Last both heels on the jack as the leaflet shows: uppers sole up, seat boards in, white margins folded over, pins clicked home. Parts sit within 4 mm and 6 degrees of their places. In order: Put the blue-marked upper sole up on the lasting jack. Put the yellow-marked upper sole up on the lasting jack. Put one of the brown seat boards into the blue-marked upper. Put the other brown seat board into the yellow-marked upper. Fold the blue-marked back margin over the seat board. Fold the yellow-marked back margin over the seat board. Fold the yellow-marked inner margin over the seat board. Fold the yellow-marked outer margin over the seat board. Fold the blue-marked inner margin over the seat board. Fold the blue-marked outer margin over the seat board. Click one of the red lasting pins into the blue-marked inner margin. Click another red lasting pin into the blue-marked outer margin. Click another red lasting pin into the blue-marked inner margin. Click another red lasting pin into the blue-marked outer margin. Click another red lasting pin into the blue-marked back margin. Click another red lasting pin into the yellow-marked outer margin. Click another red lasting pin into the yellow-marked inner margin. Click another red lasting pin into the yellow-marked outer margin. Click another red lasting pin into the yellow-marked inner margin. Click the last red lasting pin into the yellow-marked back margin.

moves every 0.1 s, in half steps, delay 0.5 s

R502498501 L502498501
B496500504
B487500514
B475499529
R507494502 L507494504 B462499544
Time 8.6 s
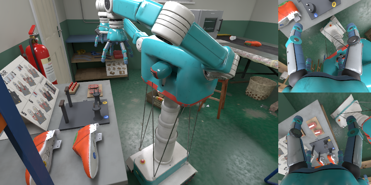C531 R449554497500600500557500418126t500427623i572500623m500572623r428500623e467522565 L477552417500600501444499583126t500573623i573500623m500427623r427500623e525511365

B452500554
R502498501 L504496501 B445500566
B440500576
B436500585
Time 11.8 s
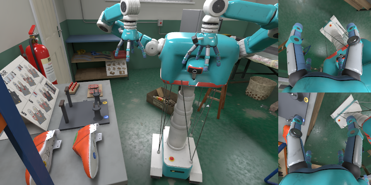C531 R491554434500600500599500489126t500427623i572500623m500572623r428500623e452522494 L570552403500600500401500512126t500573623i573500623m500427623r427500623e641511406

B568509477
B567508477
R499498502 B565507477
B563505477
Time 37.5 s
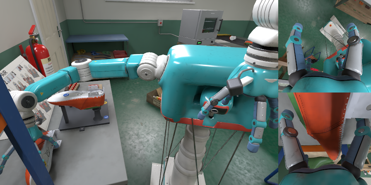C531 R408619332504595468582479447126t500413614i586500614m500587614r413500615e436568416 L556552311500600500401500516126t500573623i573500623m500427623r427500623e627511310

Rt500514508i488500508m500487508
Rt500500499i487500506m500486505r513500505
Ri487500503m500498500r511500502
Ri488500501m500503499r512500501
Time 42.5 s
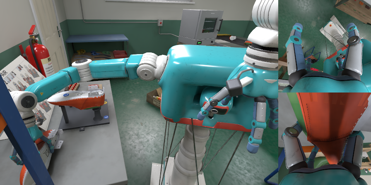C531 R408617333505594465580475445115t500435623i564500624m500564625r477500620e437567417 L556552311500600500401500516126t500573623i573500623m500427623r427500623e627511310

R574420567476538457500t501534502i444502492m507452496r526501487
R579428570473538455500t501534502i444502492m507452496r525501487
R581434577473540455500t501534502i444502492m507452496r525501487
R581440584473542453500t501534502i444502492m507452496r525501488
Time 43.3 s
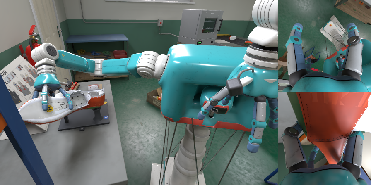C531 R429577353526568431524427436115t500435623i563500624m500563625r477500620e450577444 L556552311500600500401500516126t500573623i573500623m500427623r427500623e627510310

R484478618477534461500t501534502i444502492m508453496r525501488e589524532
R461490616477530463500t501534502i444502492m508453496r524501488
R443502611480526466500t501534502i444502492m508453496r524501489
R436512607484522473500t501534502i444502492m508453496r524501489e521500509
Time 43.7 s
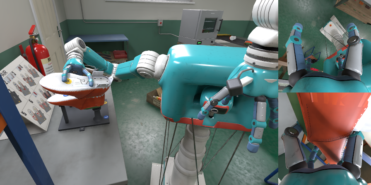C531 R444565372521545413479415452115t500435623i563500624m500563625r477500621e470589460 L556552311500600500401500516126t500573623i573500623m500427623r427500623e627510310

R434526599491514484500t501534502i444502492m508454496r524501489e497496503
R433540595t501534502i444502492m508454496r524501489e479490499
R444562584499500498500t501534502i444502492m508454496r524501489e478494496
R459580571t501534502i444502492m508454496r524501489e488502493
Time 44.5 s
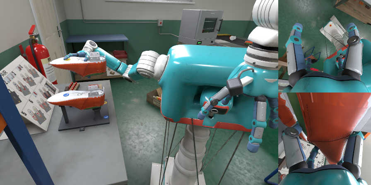C531 R426566418500517401434426487114t500435623i563500624m500563625r476500621e490593468 L556552311500600500401500516126t500573623i573500623m500427623r427500623e627511310

R500516500t501534502i444501492m509455497r523501490
Rt501534502i444501491m509455496r523501490
Rt501533502i444501491m509455496r523501490
Rt501533502i444501491m509455496r523501490
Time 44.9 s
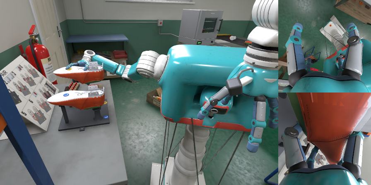C531 R420584429500516401434426488114t500435623i563500624m500562625r476500621e490594468 L556552311500600500401500516126t500573623i573500623m500427623r427500623e627510310

Rt501534502i444501491m509455496r523501490
Rt501534502i444501491m509455496r523501490
Rt501534502i444501491m509456496r522501490
Rt501534502i444501491m510456496r522501490
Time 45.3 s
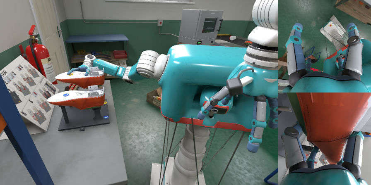C531 R420589430500517401434426488114t500435623i563500624m500562625r476500621e490595467 L556552311500600500401500516126t500573623i573500623m500427623r427500623e627510310

Rt501534502i444501492m510456497r522501491
Rt501534502i444501492m510456497r522501491
Rt501534502i444501491m510456496r522501491
R498498501498500499500t502534502i444501492m510456497r522501491
R494500500496500501500t502534502i444501491m510456497r522501491
R491502498496500501500t502534502i444501491m510456497r522501491
R491504496494500502500t502534502i444501491m510456497r522501491
R493504498t502534502i444501491m510456497r522501491
R496504499498500501500t502534502i444501491m510457497r522501491
R498506501t502534502i444501491m510457497r522501491
R501508502t502534502i444501491m510457497r522501491
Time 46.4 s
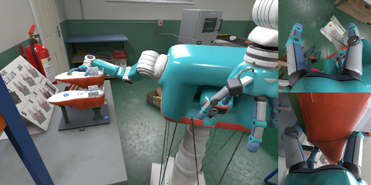C531 R419590430500515401434426489114t500435623i563500624m500562625r476500621e490596467 L556552311500600500401500516126t500573623i573500623m500427623r427500623e627510310

R502508501t502534502i444501491m510457497r522501491
R502506499t502534502i444501491m510457497r522501491
R502506499t502534502i444501491m510457497r522501491
R500508500t502534502i444501491m509457497
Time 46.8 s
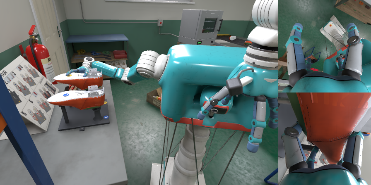C531 R417591429499512401435424491114t500435623i563500624m500562625r476500621e488597465 L556552311500600500401500516126t500573623i573500623m500427623r427500623e627510310

R501508502t502534502i444501491m509457497
R502506501t502534502i444501491m509457497r521501491
R502506501t502534502i444501491m509457497
R500508500t502534502i444501491m509457497
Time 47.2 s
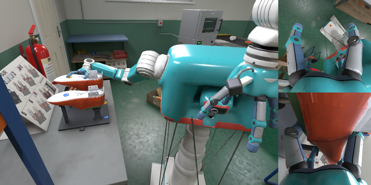C531 R417594429499512401435424491114t500435623i563500624m500562625r476500621e489598465 L556552311500600500401500516126t500573623i573500623m500427623r427500623e627510310

R500508500t502534502i444501491m509457497
R502508499t502534502i444501491m509457497
R502508501t502534502i444501491m509457497
R501506502t502534502i444501491m509457497
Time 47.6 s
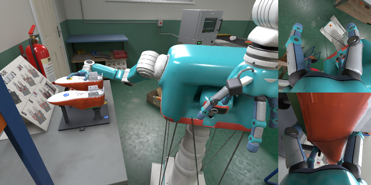C531 R417596429499512401435424491114t500435623i563500624m500562625r476500621e489598464 L556552311500600500401500516126t500573623i573500623m500427623r427500623e627510310

R501506502t502534502i444501491m509457497e496508493
Rt502534502m509457497e496508493
R500496500t502533502m509457497e501496504
Rt502533502m509457497
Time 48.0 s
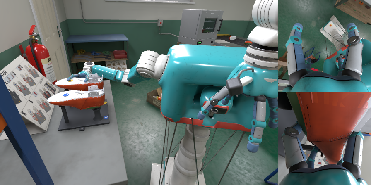C531 R417599429499512401435424491114t500435623i563500624m500562625r476500621e489599464 L556552311500600500401500516126t500573623i573500623m500427623r427500623e627510310

Rt502534502m509457497
Rt502534502m509457497
Rt502534502m509457497
Rt502534502m509457497
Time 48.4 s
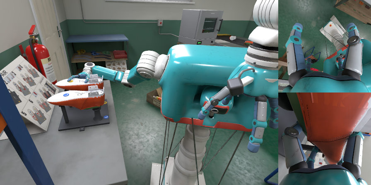C531 R417600429499512401435424491114t500435623i563500624m500562625r476500621e488600463 L556552311500600500401499516126t500573623i573500623m500427623r427500623e627510310

R500498500500500500500t501524504i459500499m505469501r515500495
R500502500t501507502i488500502m502491502r505500499
R500504500t500499500i501500500m500501500r499500500
Rt500499500i501500500m500502500r498500500
Rt500502500i499500500m500499500r500500499
R500504500t500501501i499500501m500500501r499500500
R498504499t500497500i505500499m500507498r491500500
R494504500t500494500i512500496m500515494r477500501
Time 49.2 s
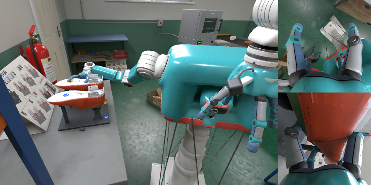C531 R417600429499512401436424491116t500433622i564500624m500563625r476500622e489599463 L556552311500600500401499516126t500573623i573500623m500427623r427500623e627510310

Rt500502501i506500499m500510496r479500501
R495502497t500498500i512500494m500515491r468500501
Rt500498500i512500493m500509495r469500500
Rt500498500i510500493m500503498
Ri506500495m500497502
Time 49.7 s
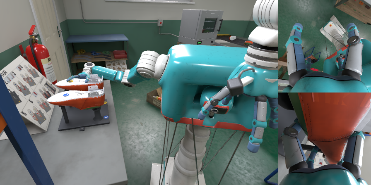C531 R417600429499512401435424491125t500430622i569500623m500568625r473500622e488599463 L556552311500600500401499516126t500573623i573500623m500427623r427500623e627510310

Rm500494504
Ri498500500m500493504
Ri496500502m500493504
Ri496500503
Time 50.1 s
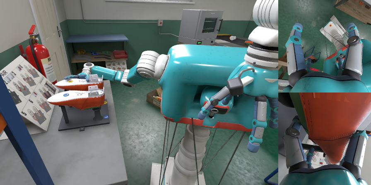C531 R416601429499512401435424491126t500426622i584500617m500583617r438500624e488599463 L556552311500600500401499516126t500573623i573500623m500427623r427500623e627510310

Ri497500502m500496502
Ri498500502m500496502
Ri497500502
Ri496500503
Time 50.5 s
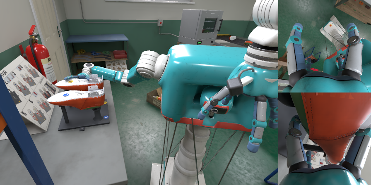C531 R416601429499512401435424491126t500426622i589500613m500579620r427500623e487599463 L556552311500600500401500516126t500573623i573500623m500427623r427500623e627510310

Ri495500503m500497501
Rm500497501
Ri497500502m500497501
hold
Ri498500502
R499498504
R493496519i497500501
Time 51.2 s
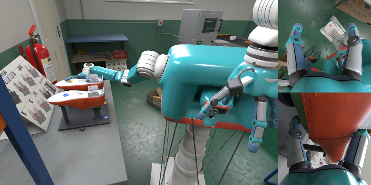C531 R416601429499512401436424491126t500427622i582500618m500574622r427500623e487599463 L556552311500600500401499516126t500573623i573500623m500427623r427500623e627510310

R485492535502500499500i497500501
R483484546511498503500m500501500
R488476549520500505500i499500501
R494470539522500506500i497500502m500502499
R500468529520500505500t500504501i496500502m500495500r505500500
R501462520518500505500t500512500i488500502m500488500r512500500
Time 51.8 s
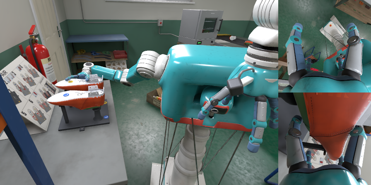C531 R415600432499513401435424491126t500427622i579500620m500572623r427500623e487598463 L556552311500600500401499516126t500573623i573500623m500427623r427500623e627510310

R504450514519498509500t500513501i488500502m500488500r512500500e505468517
R505432503521494517500t500510500i488500501m500489500r511500500e503464518
R506416490525490524500t500506500i488500500m500489500r511500500e503454520
R512396470536482532500t500505500i488500500m500495500r510500500e502438522
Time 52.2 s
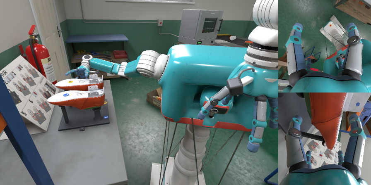C531 R413596441499526403438424480126t500427622i577500621m500573623r427500623e483589468 L556552311500600500401499516126t500573623i573500623m500427623r427500623e627510310

R521390449544474540500t500504500i490500500m500495500r504500500e499434519
R531408425549468543500t500505500i495500500m500496500r503500500e495438514
R539434407551462542500t500501500m500498500r502500500e477462498
R543464399552458538500t500506500i484500499m500484499r517500498e463476487
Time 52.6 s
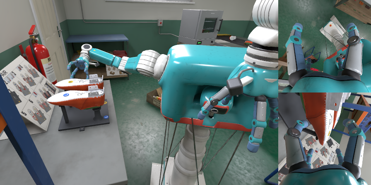C531 R414585443498540408447422467104t500441623i563500623m500559623r441500623e483581472 L556552311500600500401500516126t500573623i573500623m500427623r427500623e627510310

R544486395551454534500t500501500i498500500m500498500r501500500e461468486
R547504392552450530500t500507500i490500500m500490500r508500500e453458480
R549514389552448523500t500501499i506500500m500506500r493500500e432458463
R548524385551444519500r495500500e417458446
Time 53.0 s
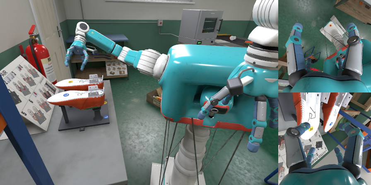C531 R420565430499568427480428433092t500447623i552500623m500552623r448500623e483567476 L556552311500600500401500516126t500573623i573500623m500427623r427500623e627510310

R548532385547446514500t500498500r494500500e404464420
R545530392541452507500e407464411
R539526408532462504500e421472408
R531516431523474500500e442482423
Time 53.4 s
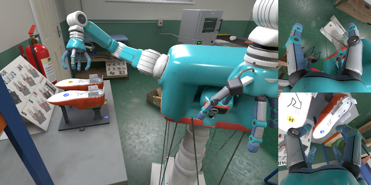C531 R430564408500591458524460412079t500451623i544500623m500544623r456500623e475560473 L556552311500600500401499516126t500573623i573500623m500427623r427500623e627510310

R519506455512484499500
R509500479504492499500
hold
R501498502500500500500
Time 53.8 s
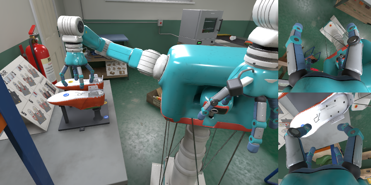C531 R441571385500600492559493420087t500450623i550500623m500550623r450500623e455551457 L556552311500600500401500516126t500573623i573500623m500427623r427500623e627511310

R501498502
B499500501
B496500510
B489500525
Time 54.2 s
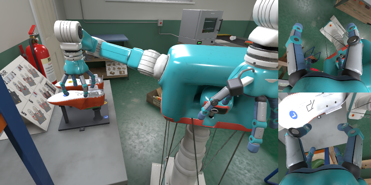C531 R445573377500600501567500426087t500450623i550500623m500550623r450500623e447548445 L556552311500600500401499516126t500573623i573500623m500427623r427500623e627510310

R501496502 B482500542
R501496504 B476500555
R502498499 L502496501 B471501567
B469502576
B469502582
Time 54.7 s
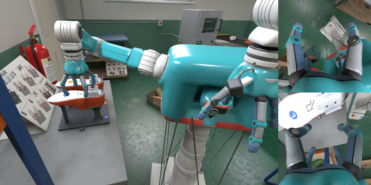C531 R445573377500600501568501426087t500450623i550500623m500550623r450500623e446548445 L557552312500600500401500515126t500573623i573500623m500427623r427500623e628510311

R500498500 L501498502 B471503584
B474504580
B480505571
B486505556
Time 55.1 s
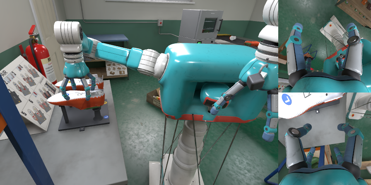C531 R448573369500600501576501435087t500450623i550500623m500550623r450500623e441547437 L567552319500600500400499503126t500573623i573500623m500427623r427500623e638510327

R499498498
R498498501 L498500499 B494506509
R497498503 L495500497 B488507486
B481507470
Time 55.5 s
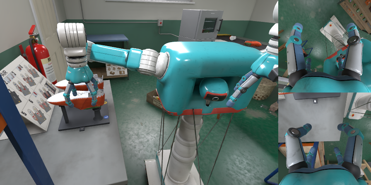C531 R454573361500600500585501447087t500450623i550500623m500550623r450500623e436547425 L579552329500600500401500488126t500573623i573500623m500427623r427500623e649510349

L495492514 B476505465
R501498504 B471503456
R499500498 B467503444
B464502438
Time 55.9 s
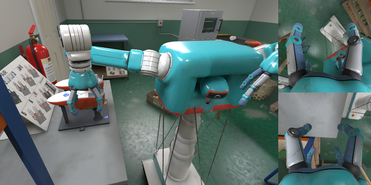C531 R460573352499600501590501456087t500450623i550500623m500550623r450500623e436547416 L588552333499600500402499478126t500573623i573500623m500427623r427500623e654510359

L501496504 B463500433
R498498501 B464499428
B467498426
B470498430
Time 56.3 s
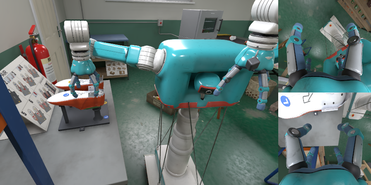C531 R452572376500600500584501446087t500450623i550500623m500550623r450500623e436548447 L577552342499600500401499489126t500573623i573500623m500427623r427500623e644510360

L502498499 B475496438
B481495448
B488495460
R501498496 B494495474
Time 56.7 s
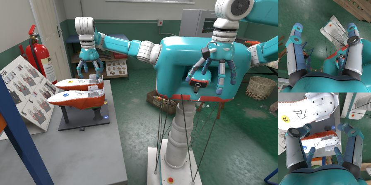C531 R444573421500600500572500431087t500450623i550500623m500550623r450500623e442548489 L560552363500600500400500509126t500573623i573500623m500427623r427500623e631510365

hold
R501498496 L501498496
hold
L504496505
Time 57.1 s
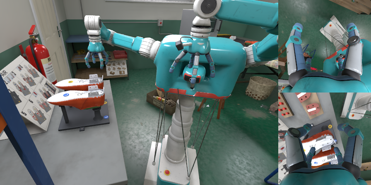C531 R444573450500600500562500422087t500450623i550500623m500550623r450500623e452548519 L551552376500600500403500522126t500573623i573500623m500427623r427500623e620510370

hold
hold
hold
hold
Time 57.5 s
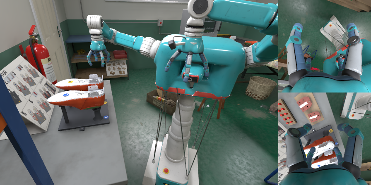C531 R444573458500600501558501418087t500450623i550500623m500550623r450500623e455548526 L547552379500600501404500528126t500573623i573500623m500427623r427500623e617510370

hold
R484524519500506500500 B500500500
R466550536500512500500
R455572556500518500500
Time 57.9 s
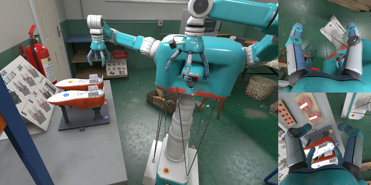C531 R445573459500600501558501418087t500450623i550500623m500550623r450500623e455548526 L547552380500600500404500528126t500573623i573500623m500427623r427500623e617510370

R446586562500522500500
R441592566500526500500e541562537 Le500500500
R443592565499528502500e536562525
R447588558499524502500
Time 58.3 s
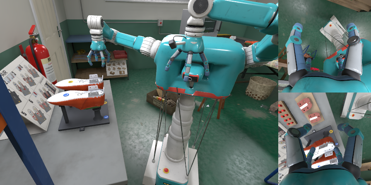C531 R444573460500600501557501418087t500450623i550500623m500550623r450500623e456549528 L547552381500600500404499528126t500573623i573500623m500427623r427500623e617510371

R456580551501520502500
R468560536500514500500
R481540522500508500500
R491520511
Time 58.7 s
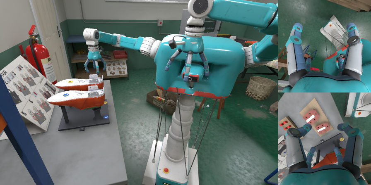C531 R432593473500600500542500409087t500450623i550500623m500550623r450500623e464559537 L547552381500600500404499528126t500573623i573500623m500427623r427500623e617510370

R497504505501502502500
R500498500
hold
hold
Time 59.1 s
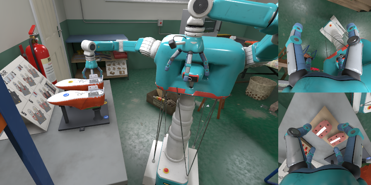C531 R422610484500600500528500404087t500450623i550500623m500550623r450500623e469567540 L547552381500600500404499528126t500573623i573500623m500427623r427500623e617510370

hold
hold
R501516498499500498500
R501536496499498498500
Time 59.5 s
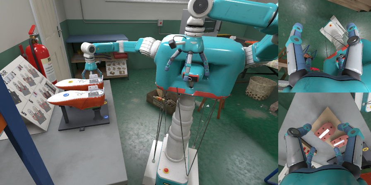C531 R420613485499600500526500403087t500450623i550500623m500550623r450500623e470568540 L547552381500600500404499528126t500573623i573500623m500427623r427500623e617510370

R501544496
R501544496498498499500
R501536498
R500528500
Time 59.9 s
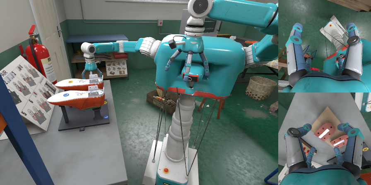C531 R420613485499600500526500403087t500450623i550500623m500550623r450500623e470568540 L547552381500600500404500528126t500573623i573500623m500427623r427500623e617510370

R500514500500498500500
hold
hold
Rt500505500i496500500m500496500r504500500
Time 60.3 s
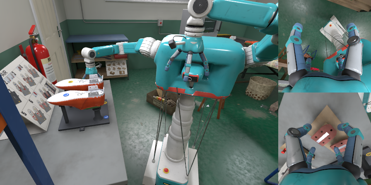C531 R421622484500600500527500404087t500450623i550500623m500550623r450500623e470571539 L547552381500600500404500528126t500573623i573500623m500427623r427500623e617510370

Rt500513500i488500500m500488500r512500500
Ri488500500m500488500r512500500
Rt500511500i488500500m500488500r512500500
Rt500512500i495500500m500488500r505500500
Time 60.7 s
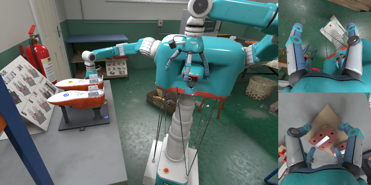C531 R421626484501600499528499404087t500450623i550500623m500550623r450500623e470573539 L547552381500600500404499528126t500573623i573500623m500427623r427500623e617510370

Rt500511500i501500500m500488500r499500500
Rt500501499i494500499m500498499r506500499
Rt500500498i489500498m500497498r512500498
Rt500501498i488500498m500498498
